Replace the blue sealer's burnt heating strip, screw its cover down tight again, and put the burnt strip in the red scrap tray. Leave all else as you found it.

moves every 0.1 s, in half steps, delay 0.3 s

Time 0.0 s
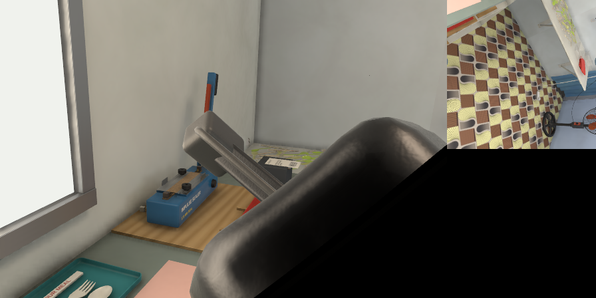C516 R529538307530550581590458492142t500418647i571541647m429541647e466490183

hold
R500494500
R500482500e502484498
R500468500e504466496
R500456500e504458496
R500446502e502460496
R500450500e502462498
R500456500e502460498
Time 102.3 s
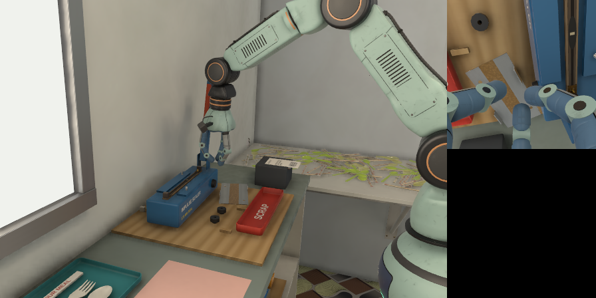C516 R498580504496600509453491588016t500475646i510506646m490506646e568480461

R428504420506556502500
R440508431506542504500
R453512447504528504500
R468520466500518502500
R483526483500508500500
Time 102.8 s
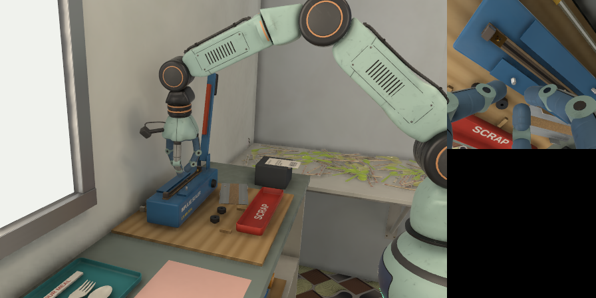C516 R477581481504599514515485598016t500475646i510506646m490506646e554490453

R494518494
hold
hold
hold
R502516500
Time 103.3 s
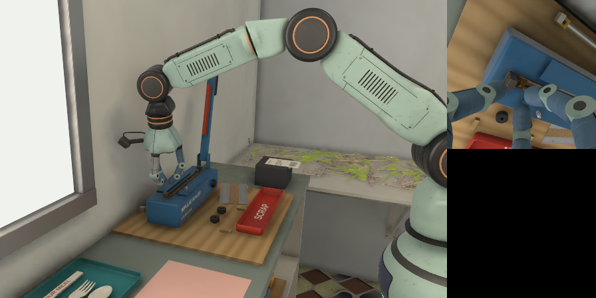C516 R469586472505599515529484594016t500475646i510506646m490506646e548496449

R502530500500502502500
R502532500
R502526500498500500500
R500514498
hold
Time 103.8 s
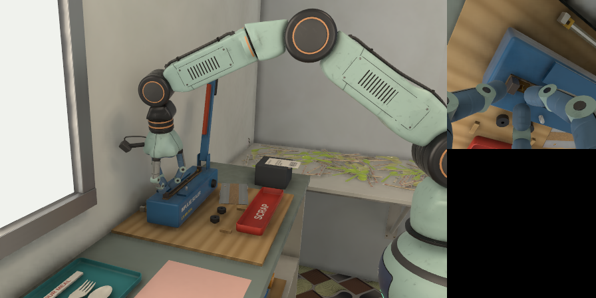C516 R470589472505599515530484594016t500475646i510506646m490506646e547497449

R500500500
hold
Rt500505500i496498500m504498500
hold
Rt500505500i496498500m504498500
Rt500505500i495497500m504497500
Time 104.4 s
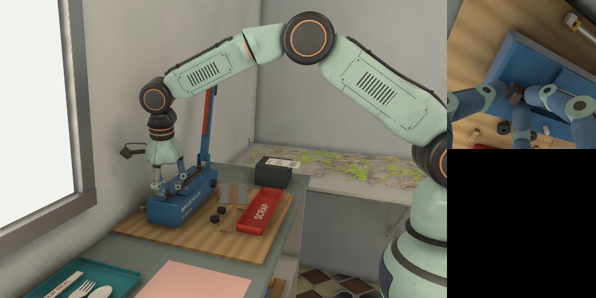C516 R470592472505599515530485594016t500475646i510506646m490506646e546498450

Rt500505500
Rt500505498i492495495m508495495
Rt500516491i478487482m522487482
Rt500527483i468481468m532481468
Rt500529481i467481465m533481465
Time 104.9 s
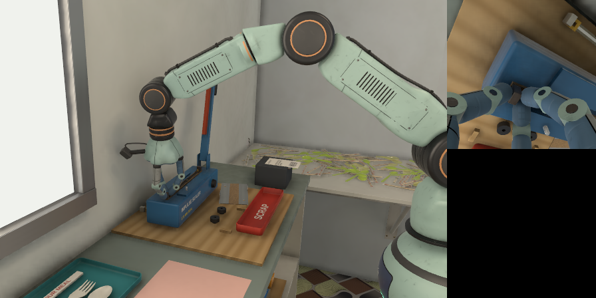C516 R470592472505599515530485594007t500481647i507504648m493504648e547498450

Rm533481466
Ri466481466
hold
R500498500
R500496500502500500500
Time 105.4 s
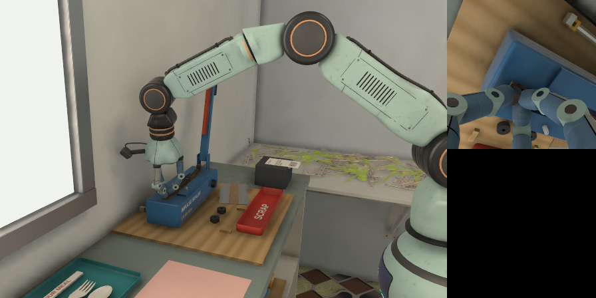C516 R470592472505599514530485594001t500484645i504503646m496503646e547498450

R500492500i466481465
R500488500502500500500
R500484500
R498482500
hold
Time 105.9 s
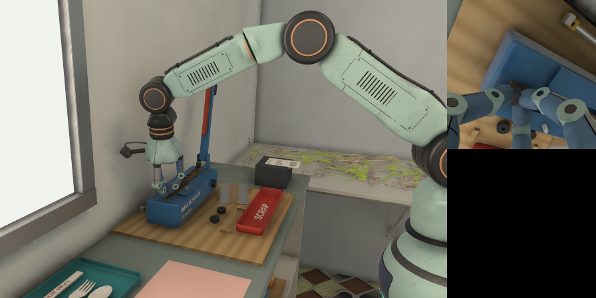C516 R470592472505599515530484594001t500484645i505502646m496502646e547497449

R500496500
hold
hold
R508482498
R518466499
R548468497
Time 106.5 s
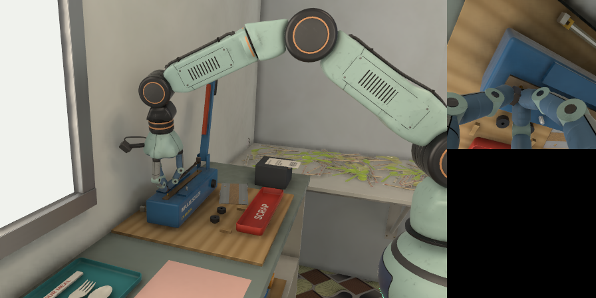C516 R470588472504599516530484594001t500484645i505502646m496502646e547496449

R580480496
R600488495500502500500
R608494494498502500500
R613498492498502498500
R612498494498502498500
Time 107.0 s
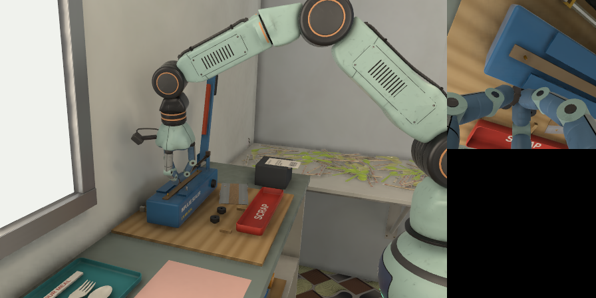C516 R480583472504599516530484594001t500484645i505502646m496502646e556486448

R614498494498502498500
R612504494498502498500
R594526495498502498500
R570550498498502498500
R538564498498502498500t500528482
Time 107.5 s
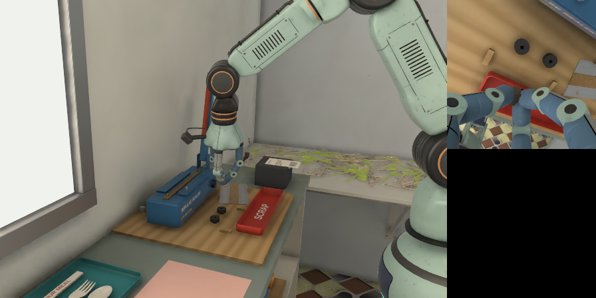C516 R510582470504599515531485594001t500484645i505502646m496502646e577470446

R514566499498502500500
R502554500
R500540500
R500522500
hold
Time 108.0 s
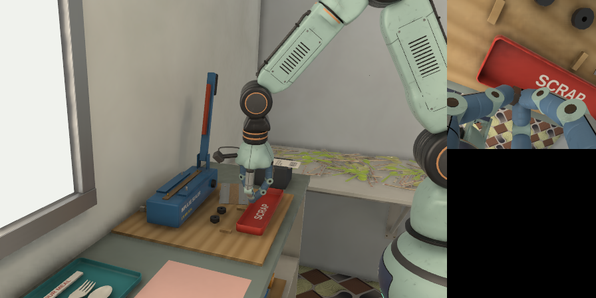C516 R526594469505599513533486593001t500484645i505502646m496502646e581469447

hold
R500500500
R500502500t500526484i468482469m532482469
R500512502498500500500t500521488i473485476m527485477
R500524504496502502500t500518491i476487481m523487481
R500532504496502502500t500516492i479488484m521488484
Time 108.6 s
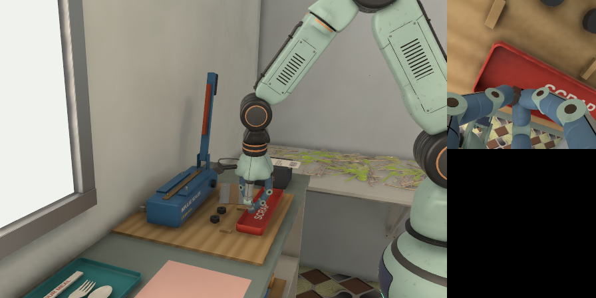C516 R526600469505599513533486593001t500484645i505502646m496502646e577471448

R500534500t500514493i481489486m519489486
R500528500t500513494i482490488m517490488
R500520500t500512494i483491488
R500512500i484491489m515491489
Rt500512495i485492490m515492490
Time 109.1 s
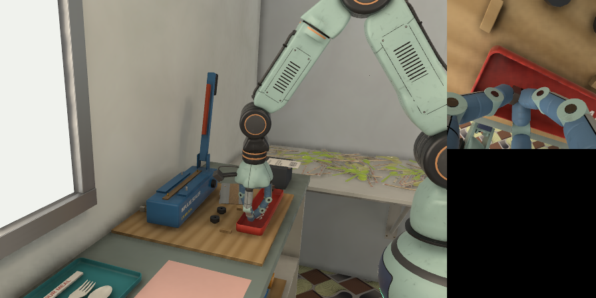C516 R526606470504599510534489593002t500483646i505502646m495502646e573474450

Rt500511495
Rm514492490
Rt500495500i503502500m497502500
Rt500496499
Rt500496499i503502500m497502500
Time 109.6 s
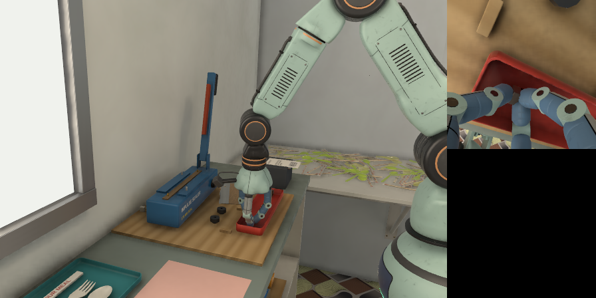C516 R526609470504599511534489593003t500482646i505502646m495503646e571475450

Rt500495499i503502500m497502500
Rt500497501
hold
hold
hold
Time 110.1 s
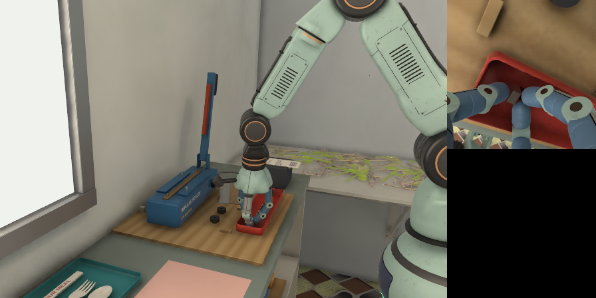C516 R526609470504599511534489593012t500477645i509504646m492505646e571475450

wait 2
R500476500
R500454500
R500450500
R500462500
R500480500
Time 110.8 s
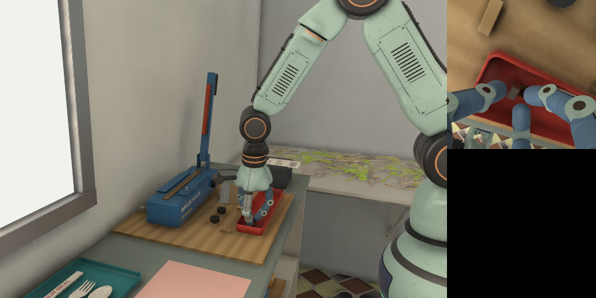C516 R526606470504599511534489593016t500475646i510505647m490506646e572474450

hold
R500500500
hold
Rt500494500i503502500m507496496
Rt500489502
Ri503502500m507496496
Rt500490502i503502500m507496496
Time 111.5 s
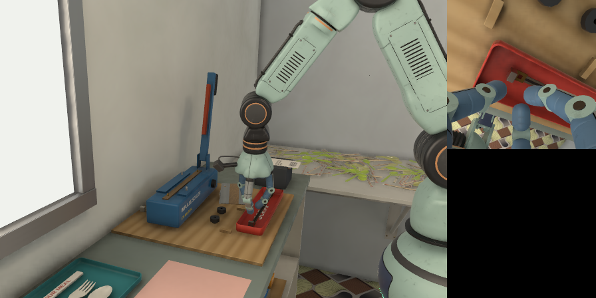C516 R526599470504599511534489593016t500475646i510505647m490506646e578470448

Rt500490501i503502500m506497496
Rt500490501i503502500m506497496
Rt500489501i503502500m506497496
Rt500489500i504502500m506497495
Rt500489500i504502500m506497495
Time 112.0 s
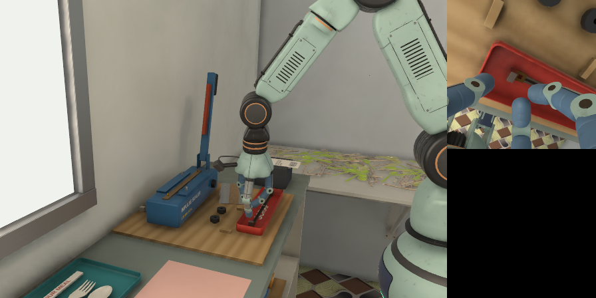C516 R526599470504599511534489593021t500461649i514508646m500500640e578470448

Rt500490499m506497495
Rt500492499m505497494
Rt500494500m505497494
Rm505497494
Rt500498500m505497494
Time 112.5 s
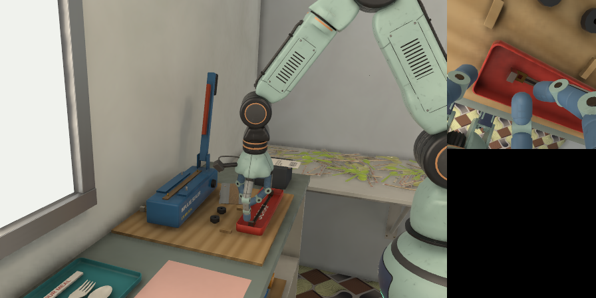C516 R526599470504599511534489593042t500444649i519511646m508496634e578470448

R500496500t500497500m504497495
R500490500t500497500m502498496
R500468500m501499497
R500444500498496500500t500497500m501500497
R500422500494472502500m501500497
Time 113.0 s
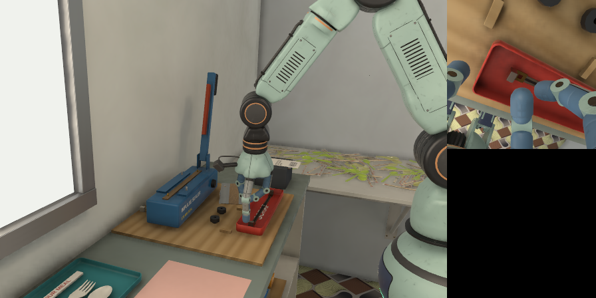C516 R526599470504599511534489593053t500437649i520511646m516491625e578470448

R494408502490448503500t500497500m501500497
R482416503488434503500m501499497
R466430504486426505500t500498500m501499497
R450452505488422507500t500498500m501499497
R442470507489422509500t500498500
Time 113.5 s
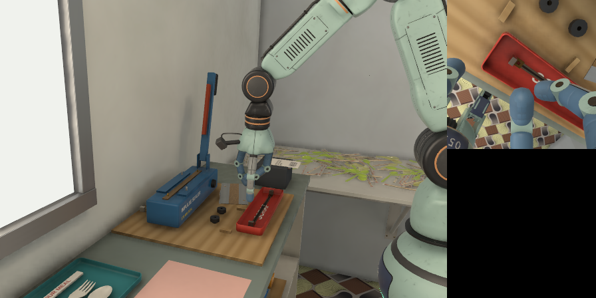C516 R525582470500600507515493599057t500433649i520511646m517490620e589465446

R438486507489424511500t500497499m500500497
R438496507491424516500t500495499
R440502507493422518500t500494499m500500498
R442502505493424520500t500494499m500500497
R442502505495424524500t500493499
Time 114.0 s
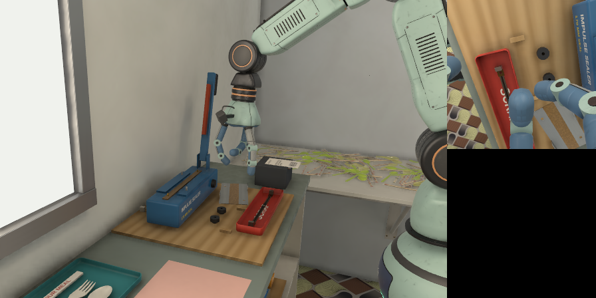C516 R512570471493599492448503585060t500429649i520511646m518489616e587466448

R442502507497424526500t500495499m500500497
R442500507499426528500m500500497
R442500505499428528500m500500497
R442502505500428530500m500500497
R442502505502428534500m500500497
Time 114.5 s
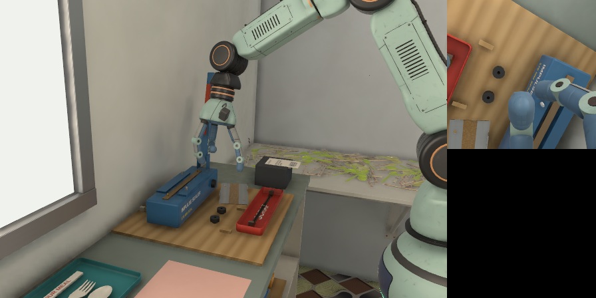C516 R495570472484596478405491531067t500419647i520511646m519489612e577472454

R442502505504430536500m500500497
R440500505504432538500m500500497
R436500507506434538500m500500497
R434502506506434540500m500500497
R426504506508434544500m500500497
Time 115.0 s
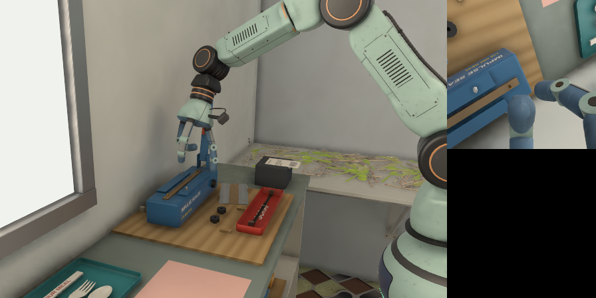C516 R479570473475590464413463466068t500418647i520511646m519489607e567480460

R422508506510438545500t500499500m500500497
R426516506508446540500m500500497
R438526505506458532500m500500497
R462534504505474522500t500499499m500500497
R484532501503488512500t500498499m500500497
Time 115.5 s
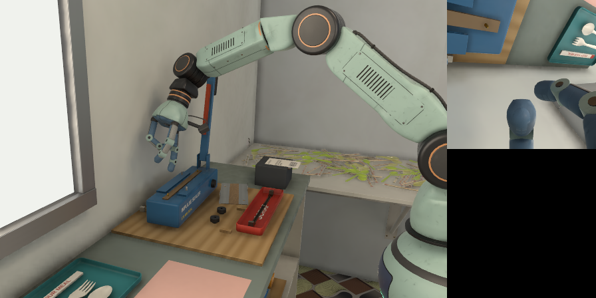C516 R460571474468582452467443425068t500418647i520511646m519489603e554495467

R498518500t500499499m500500497
Rt500501500
R500502500t500501500m500500497
Rt500501500
Rt500501501i497499501m499500498
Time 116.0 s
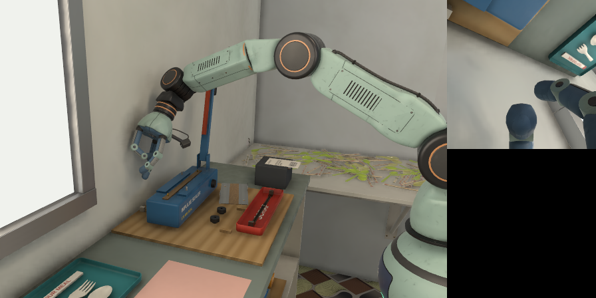C516 R451578474465578448495442418069t500416646i520511646m518489598e548506470

Ri493496497
hold
Rt500499500i493496497
Rt500498499i493496496
Ri493496496
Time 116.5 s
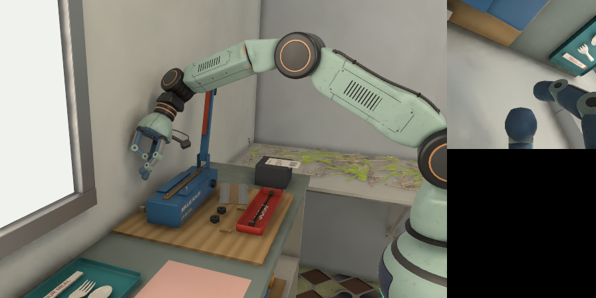C516 R451578474465578448494442418066t500418646i518510647m518489595e548506470

Ri494496496
Ri494497496
Ri494497496
Ri494497496
Ri494497495
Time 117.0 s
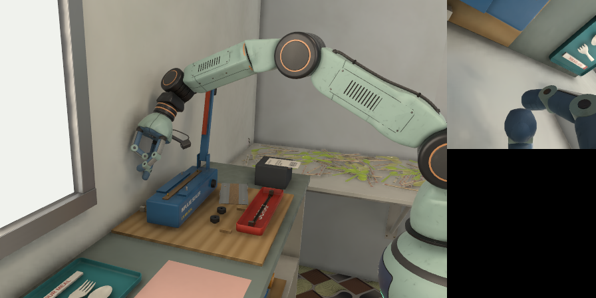C516 R451578474465578448494442418059t500416646i507504640m518489595e548506470

Ri494497495
Ri494497495
R500502500i495497495
R502520502i495497495
R502538504t500499500i495497495
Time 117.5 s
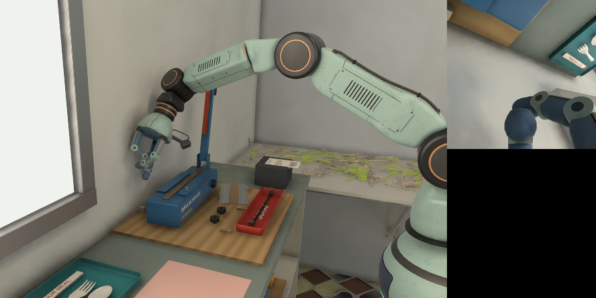C516 R451578474465578448494442418055t500416646i499499634m518489595e548506470

R502550504498500500500t500501500i495497495
R502554504t500502501i495497494
R502556502i496497494
R500552500i496497494
R498544498i496497494
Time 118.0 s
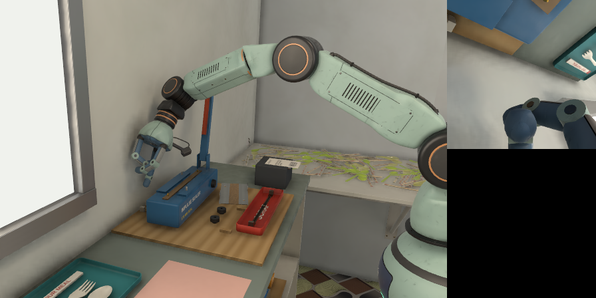C516 R451585475465577447494442419060t500416646i491495627m518489595e547508471

R500534500t500499499i496498494
R500518500t500498499i496498494
Rt500499499i496498494
Rt500501501
Rt500502501i496498494m500501502
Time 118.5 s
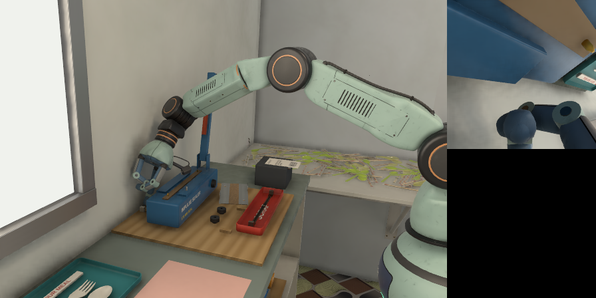C516 R451597475465577447494442419062t500418647i488493622m518489594e544514472

hold
R496500492
R491500483t500499499i496497494
R487500473
R488502467
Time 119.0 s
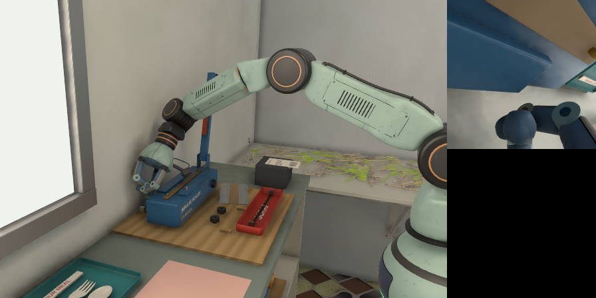C516 R451598475465577447494442419062t500418647i487493620m518489593e544515472

R486500463t500501500
R486500461500500502500
R486500461t500501501
R488500459502496500500
R492502462506490498500t500501500
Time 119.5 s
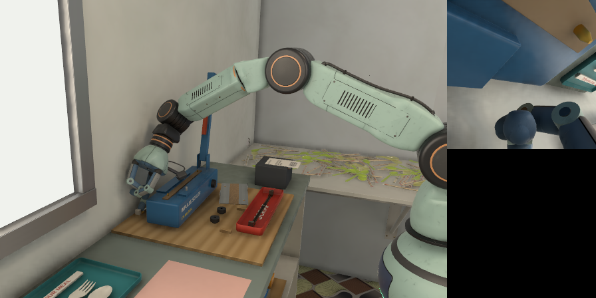C516 R448598468465577447494442419063t500417646i487492620m518489593e543514469

R496506460510484499500t500499500
R498508460512478499500t500500499
R500508462514474499500t500499500
R502508464516472499500
R504508464516472499500
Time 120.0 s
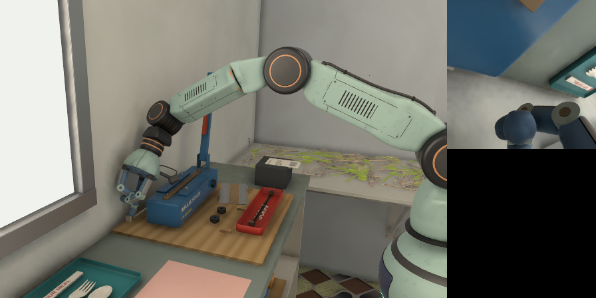C516 R446599457468580448500445416062t500419647i487492620m518489593e540514463

R506508466516472499500
R506510466516472499500
R504508464514474501500t500499500
R506506460512478501500t500499499
R508504458508486500500t500498499
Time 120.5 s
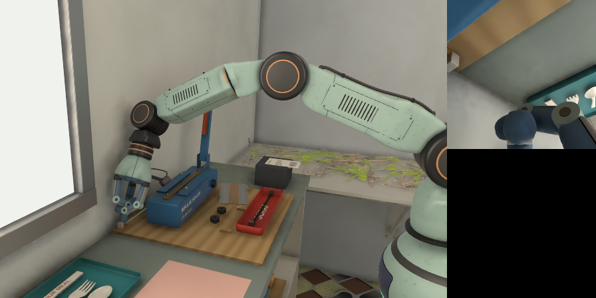C516 R447602447482587454522458412063t500417647i487492620m518489593e537517457

R512502463
R518500463500498500500t500502501
R522500465
R524500467
R524500465
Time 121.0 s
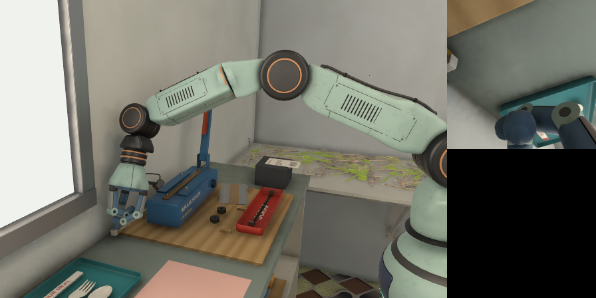C516 R449603437489591459536466413064t500415646i487492620m518489593e537515450

R526500467t500499500
R526498469t500498499
R528500469t500498499
R528500471
R523500477t500502500
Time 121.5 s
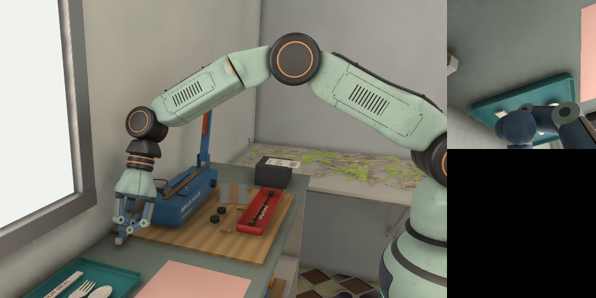C516 R456603428489591459536466413063t500418647i487492620m518489593e540507446

R517500483
R509500490
hold
Rt500501501
hold
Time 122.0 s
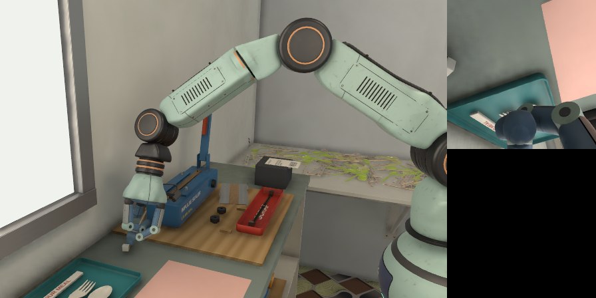C516 R462603421489591459536466413063t500418646i487492620m518489593e543501443

R500498502
R500484506t500499500
R499468510
R502456508
R502452504
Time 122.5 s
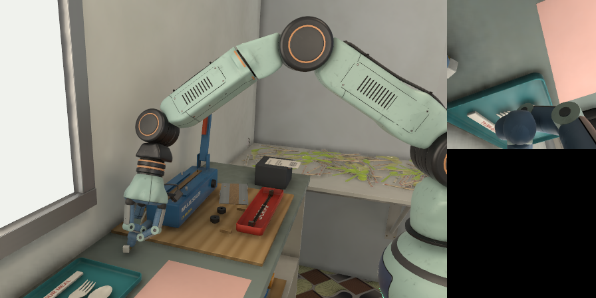C516 R462603421489591459536466413062t500419647i487492620m518489593e543501443

R500460500
R498470500t500499499
R500484500t500498499
Rt500499499
Rt500501500
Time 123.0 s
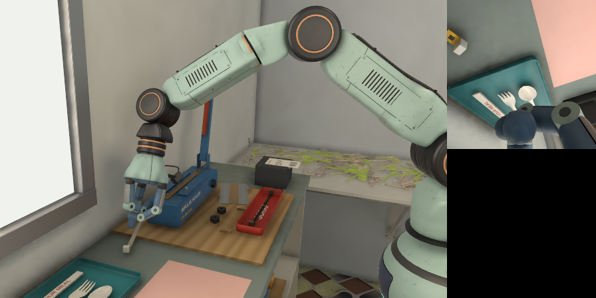C516 R463592423489591459536466413063t500418647i487492620m518489593e547496443

hold
Rt500500499i503502505m499502506
Rt500498499i504502506m498502506
Rt500510504i505502506m498502506
Ri505502505m498501506
Rt500510504i505503505m498501506
Rt500511503i505503505m498502506
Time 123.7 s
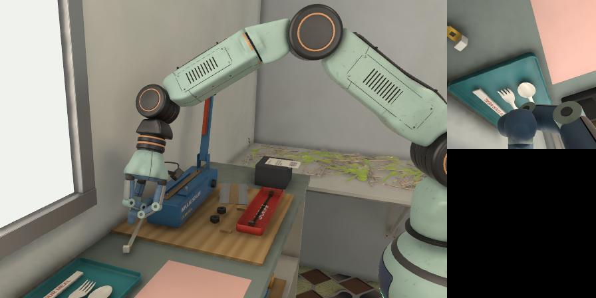C516 R463591423489591459536466413061t500417645i489494624m518489595e547495443

Rt500511503i505503505m498502506
Rt500511503i506503505m497502506
Rt500511502i505503505m497501506
Rt500511502i504502504m497501506
Rt500509501i503502503m497502506
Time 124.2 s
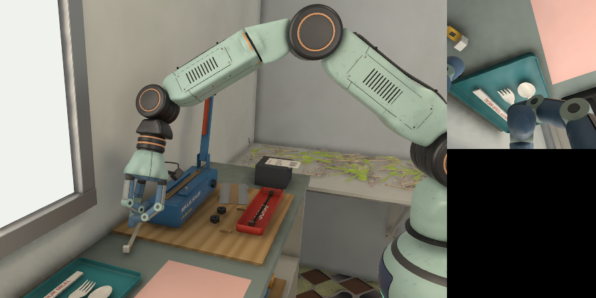C516 R463591423489591459536466413042t500434652i496498632m515492603e547495443

Rt500506501i503502503m497502506
Rm497502506
Rt500502500i502501502m496502505
R500498500i502501502m496502505
R500490500m496502505
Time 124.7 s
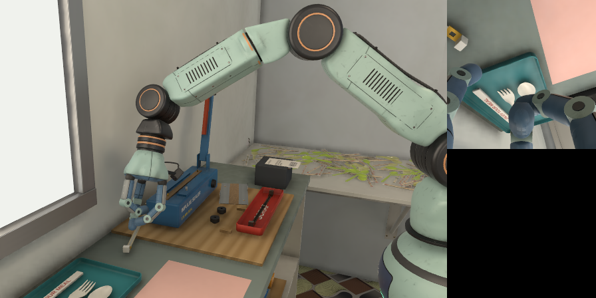C516 R463591423489591459536466413028t500448654i502501638m511494612e547495443

R498470500i501501502m497502504
R498450500500504498500t500501500i501501502m498501504
R496444506503526490500i501501502m499501503
R493448512503552478500i502501502
R489460515501568474500i502501502m499501503
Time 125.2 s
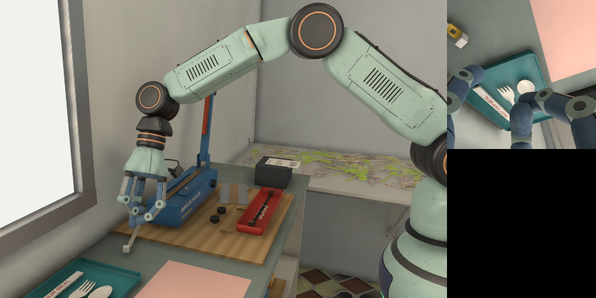C516 R462588423489591459536465413025t500451654i505503640m506497620e548494443

R485474521503572474500i502501502
R483486523503574476500t500502500m499500503
R483492523503576476500t500503500i502501502m499500503
R485498523503574478500t500504500
R485502523503574480500t500504500i502501502m499501503
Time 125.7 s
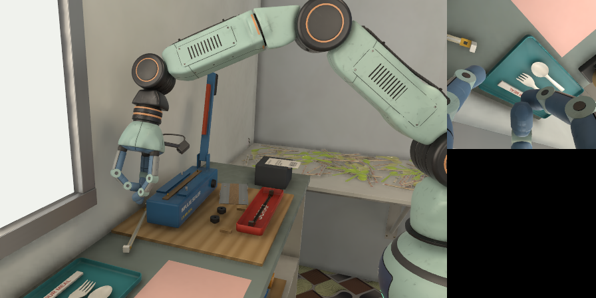C516 R460576426488594467488466407025t500452655i507504644m504498624e550491442

R485508519503576484500t500504499
R487514517503576484500t500503499m499501503
R489518515503578486500t500503499
R491520512503578488500t500504498m499501502
R494522508503576490500t500504498m499501502
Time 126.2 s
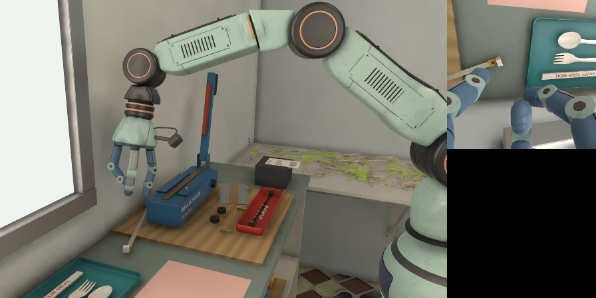C516 R456576433488597478425477437022t500457654i510506646m503499628e548495442

R496522506502576492500t500505498m499501502
R496524504504576494500t500506498m499500502
R496526504504578496500t500506498m499500502
R498528502502578498500t500506498m499500502
R500528500502576498500t500505498m499501502
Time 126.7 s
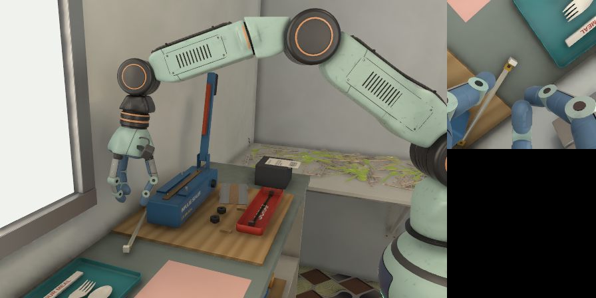C516 R454582436488599490401488502017t500463652i510506647m501500631e545498440

R500528500502576500500t500505497m498501502
R498528500502578504500t500504498m498501503
R500530498504576506500t500503498
R500534498504578506500
R500540498502578508500m499501502
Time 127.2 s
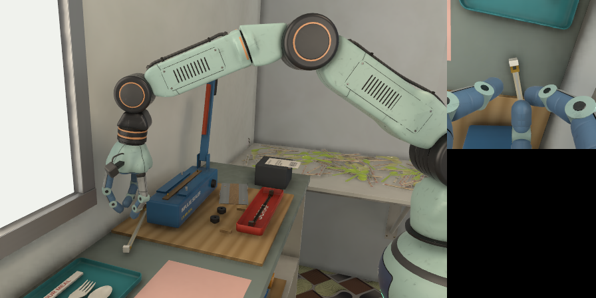C516 R453589437488599502427490568010t500472648i510506647m500500634e543500437

R498542498501574510500m499501502
R500540498502552506500m499501502
R500532500502526504500m499501502
R500520500m499501502
R500508500500502502500m499501502
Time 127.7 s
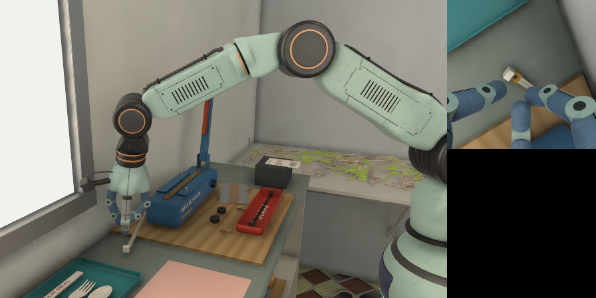C516 R453599437488598513489485598010t500475646i510506647m497501638e541504434

R500500500m498501502
Rm498501502
Rm498501502
hold
Rm498501502
